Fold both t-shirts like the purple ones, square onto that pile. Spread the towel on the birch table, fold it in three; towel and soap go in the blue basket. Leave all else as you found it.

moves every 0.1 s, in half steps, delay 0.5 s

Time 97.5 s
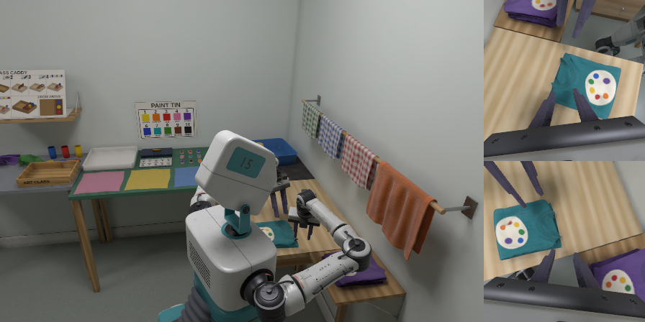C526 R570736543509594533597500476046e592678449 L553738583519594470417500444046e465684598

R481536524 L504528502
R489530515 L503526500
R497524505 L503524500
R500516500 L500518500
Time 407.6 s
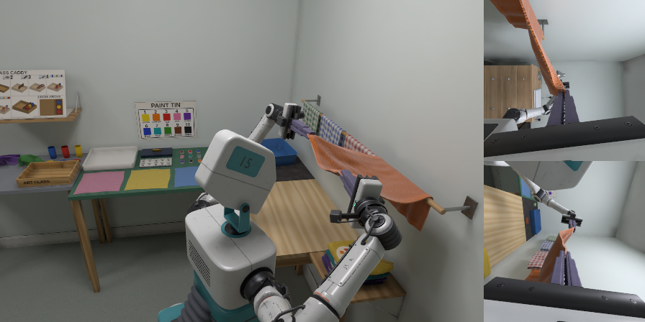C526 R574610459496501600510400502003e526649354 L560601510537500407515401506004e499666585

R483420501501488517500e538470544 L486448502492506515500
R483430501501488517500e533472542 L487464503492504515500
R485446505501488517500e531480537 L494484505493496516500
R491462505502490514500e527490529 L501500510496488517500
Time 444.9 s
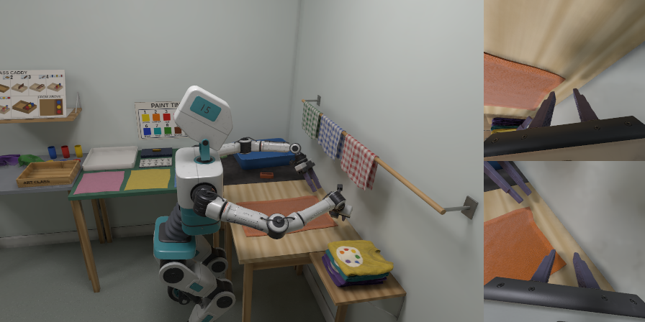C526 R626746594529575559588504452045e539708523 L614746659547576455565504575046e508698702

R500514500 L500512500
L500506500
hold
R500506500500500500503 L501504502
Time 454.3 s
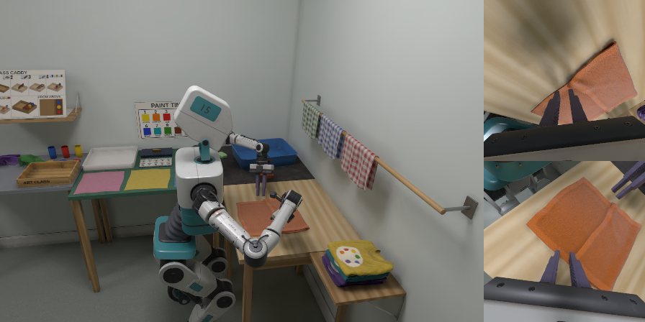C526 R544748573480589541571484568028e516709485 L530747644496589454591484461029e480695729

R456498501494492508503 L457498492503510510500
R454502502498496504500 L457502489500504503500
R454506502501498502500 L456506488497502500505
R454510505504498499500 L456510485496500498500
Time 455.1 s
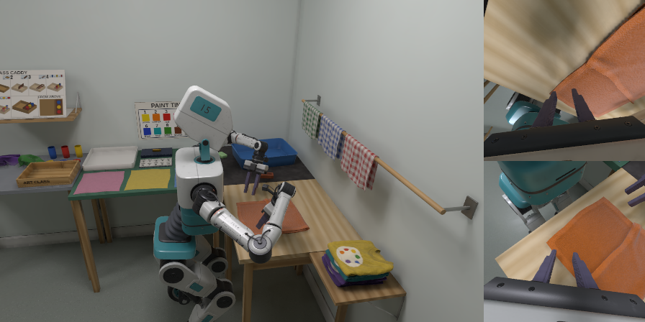C526 R526743572465589529563499578041e520708489 L513743641478589460586499449044e484692727

R469516503 L468516488e485502505
R483508501501500502500 L485508495e494500505
R496502501501500502503 Le498500501
R500500500 L500500500
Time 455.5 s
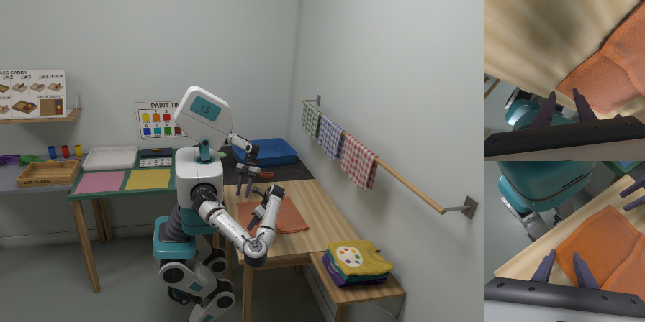C526 R516747573466589531562496578045e516709485 L503747638479589459586496449048e479694729

hold
hold
hold
R496510501 L500510500
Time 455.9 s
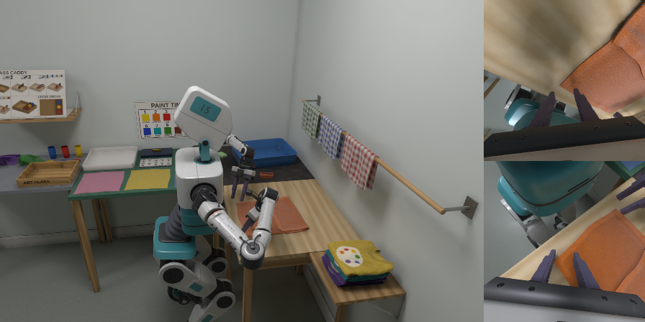C526 R510749574466588532562495578045e513710483 L498750636479588458585495448048e477694730

R494518502 L500518500
R493522501 L499522498
R493522501 L499520498
R494518502 L500518500
R498514501 L500516500
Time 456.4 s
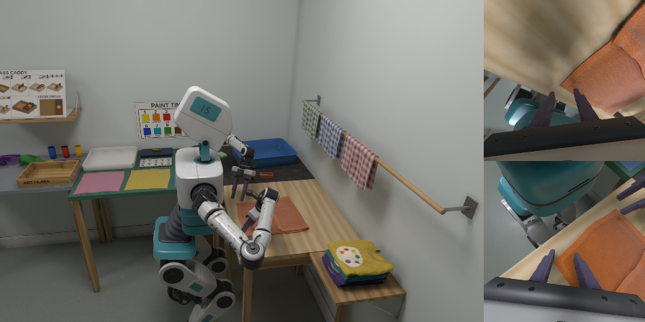C526 R511749574466588532562495579048e513710483 L498750636479588458585495448048e477694730

R500508500
hold
hold
R500504500498500501493 L500504500500500500494
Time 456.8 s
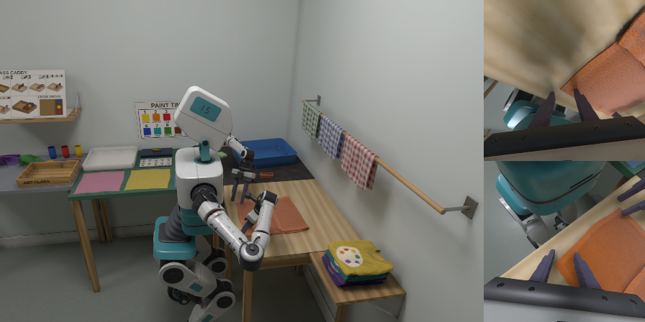C526 R509754574466588532562495579048e512711482 L498754635479588458585495448048e477696730

hold
hold
hold
hold
hold
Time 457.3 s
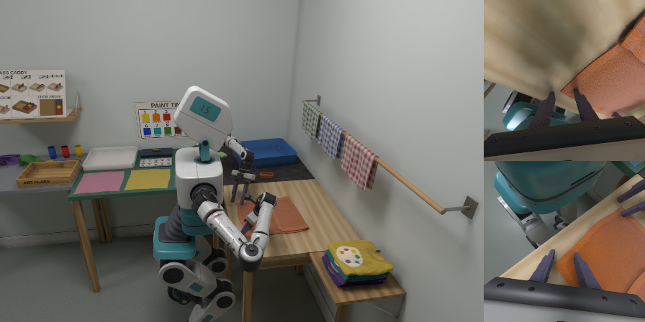C526 R509755575466588533562494579048e511712482 L498755635479588457585495448048e476697730

R500504500500500500494 L500504500501500502494
R501504502 L503504500
R503504503500502500492 L504504499500498500494
R504504505 L506504498
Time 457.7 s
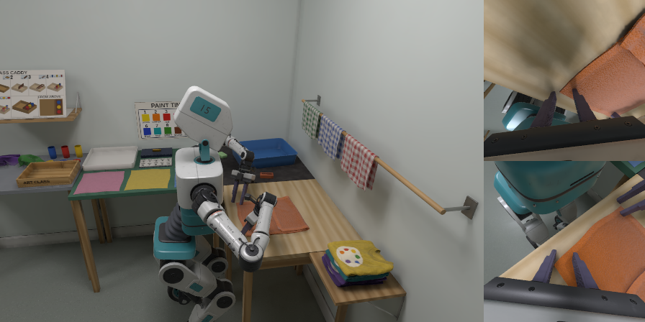C526 R509755575466588533562495579041e512712482 L498755635480588457585494448042e476697730

R504504505499502498495 L506504498502498499492
R505504506 L507504496500498497500
R505506503502500499493 L504504499499498498495
R507506505 L506506498
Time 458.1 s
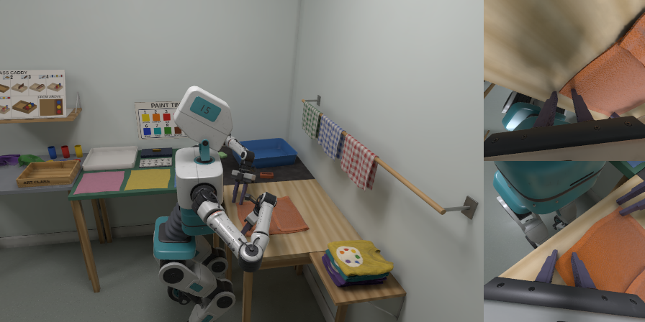C526 R509755575466588533562494579035e511712482 L498755635479588457585494448036e476697730

R505506503500502500495 L506506498501500502493
R507506505 L507506496
R505506503497500500496 L506506498503500500497
R505506506 L507506496
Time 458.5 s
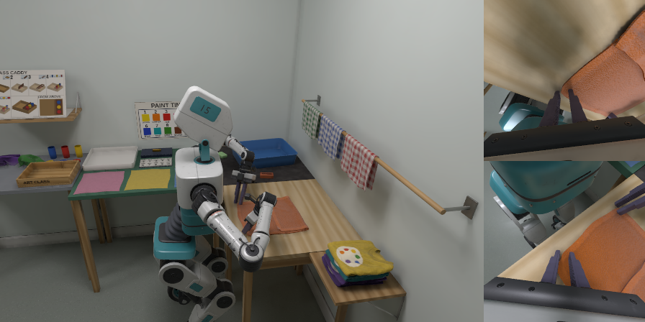C526 R510755576467588534562493578022e512712482 L500755634482588456586493449022e477697730

R504506505 L506506498
R504506505 L506506498
R505506503 L506506498
hold
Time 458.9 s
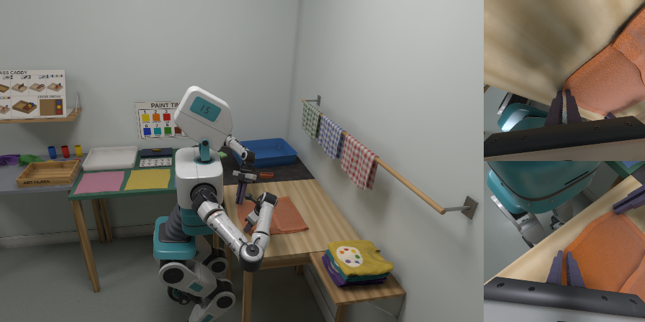C526 R511755577468588536563492577010e512712483 L501755634482588456586492449009e478698730

hold
hold
R507492502498506501500 L508492501500494503500
R511478504498512504500 L511478501501490504500
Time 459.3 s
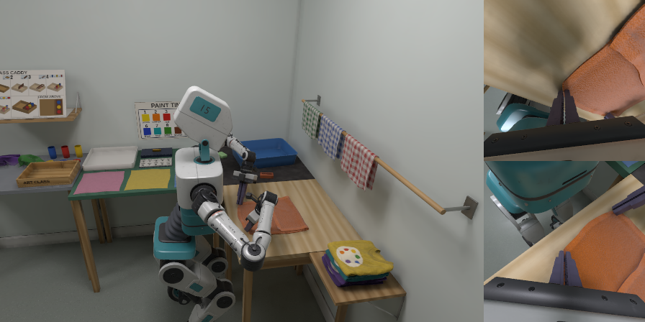C526 R511755578468588535563492578004e514713484 L502755633482588456586492449005e479697729

R512470505498512504500 L511470501501488504500
R514470504497514505500 L514468501500486506500
R517470504498514507500 L520468504501484507500
R521468503498514507500 L522468505501484507500
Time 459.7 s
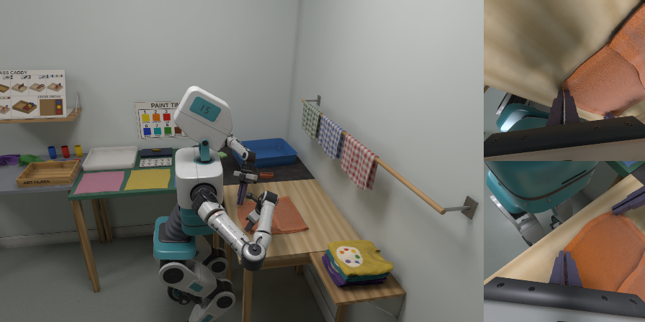C526 R512755578467588535563493577004e514713484 L502755633482588456586493450005e479697729

R525466505495516507495 L525468502501484507500
R529466507495518507500 L529468504499484508500
R533468508497518508500 L534468506499482508500
R536470509497518508500 L536468506501482507500
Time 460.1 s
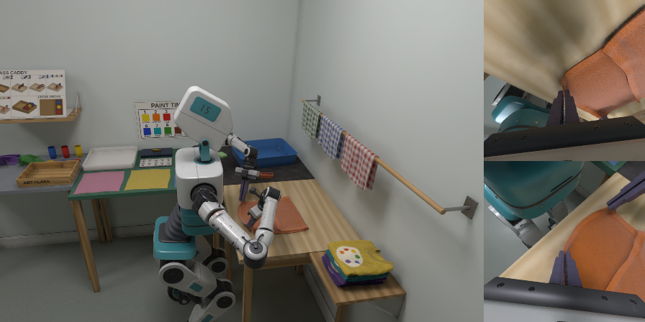C526 R515749579468587536571497570004e516711485 L505749633483587454591497459005e480695729

R541472508497520508500 L541470508501482507500
R545472506497520508500 L545472509501480510500
R549474508497520508500 L549476508501480510500e517482489
R552478511495520507500 L552480508502480509500
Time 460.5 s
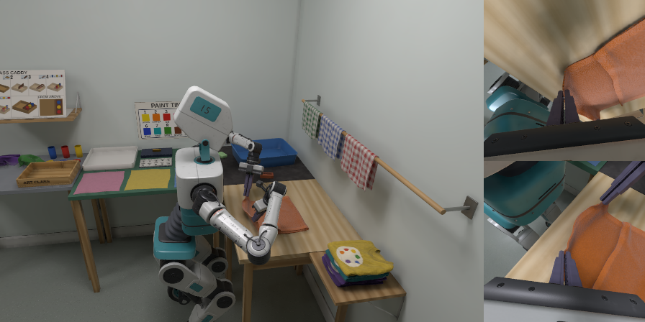C526 R521741580468587538579502561003e519709488 L511741634483586453595503470005e481693728

R554484511495520507500 L553482510501478507500
R556488510497520508500 L556486510499478508500
R556492510497522508500 L557492512499480508500
R559496510497522505500 L556496510502480509500
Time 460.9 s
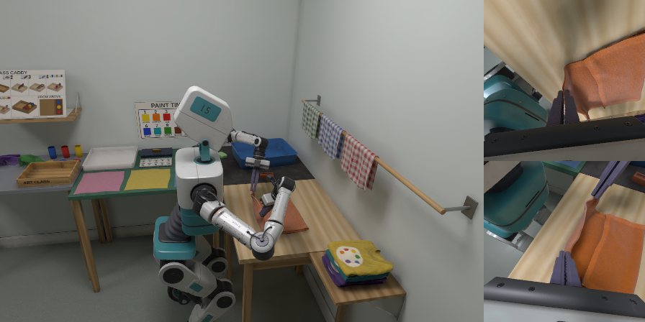C526 R530735582468585541587510549002e523707491 L521735636484586451598509485005e484690726

R557500512497520505500 L556500510501480507500
R556506510497518505500 L556504510502480506500
R555512509495518504500 L554512511502482506500
R552514508495520504500 L553514510501482504500
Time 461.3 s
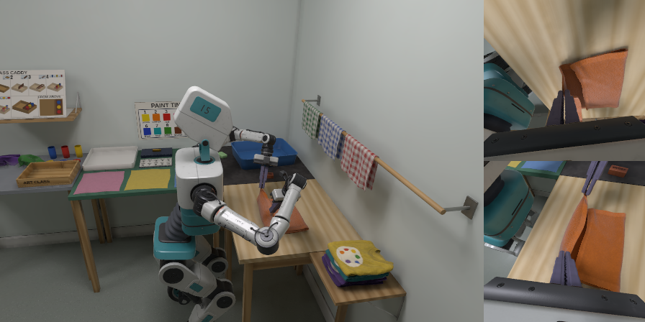C526 R542731584468585543592517535002e527705496 L533731638486585449599516500005e488688724

R550516510497520505500 L550518510501482504500
R546522508498518504500 L546522508502482506500
R543526508497518503500 L542526509501482507500e517504486
R539526506495518504500 L538526507500482506500e514504488
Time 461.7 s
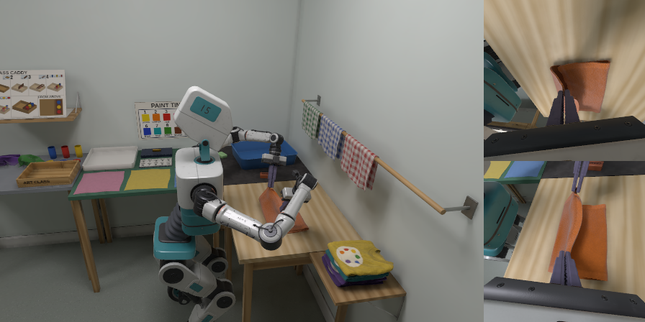C526 R555732587470584545595523521002e531704501 L545731640488585448596522515005e493687720

R535528504497516505500 L535528507501482504500e506504492
R531530505498516504500 L531530505501484504500
R527528504497516503500 L526526506501486504500
R522528505497514503500 L522528505501486504500
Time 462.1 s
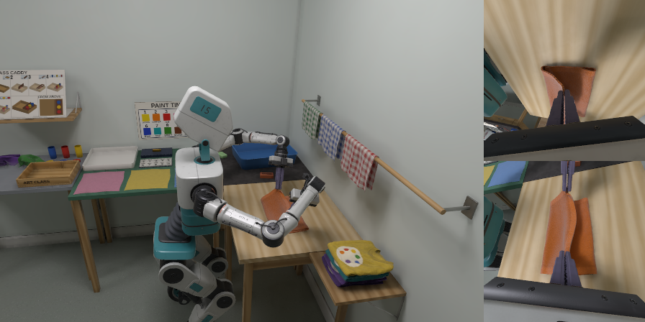C526 R565736588473584547596527506002e533704506 L556736642491585447592527528005e497689716

R520530504498514504500 L518530503501486504500
R515530503498514504500 L517530504501486504500
R511526501497512503500 L514526504501488502500
R510522499497510503500 L508522503501490502500
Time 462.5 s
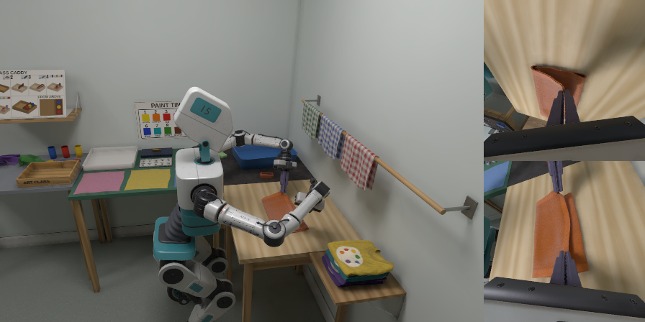C526 R573742589476584548595530494002e535706509 L563742643494584447587531539005e500690713

R506514500 L504514502
R501504502500502500500
R500500500 L500500500500498500500
hold
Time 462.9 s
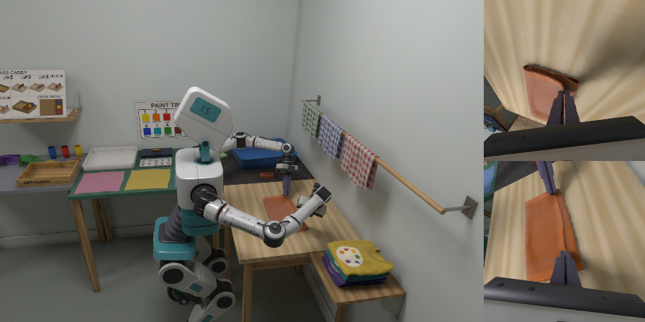C526 R577748590479585549593533484002e535708510 L567748644497585447581533548005e501692712

L500498500500500500500
hold
R506500500 L504500502
R513500500 L510502502
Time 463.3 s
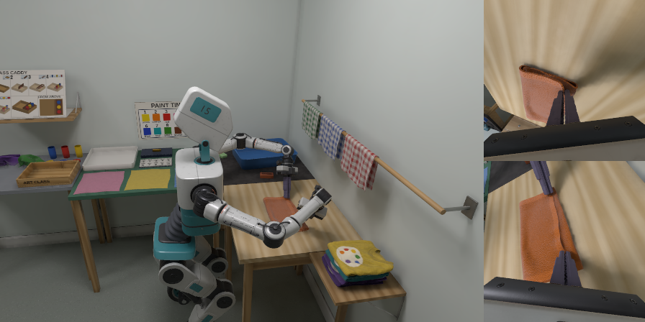C526 R578751590479585549592534480002e535709511 L568751644498585447579534551005e501694712

R516502500 L510502502
R514502498 L510500502
R516500497 L510500505
R516500497500500500510 L511502507500500500508
R513500497 L509502508
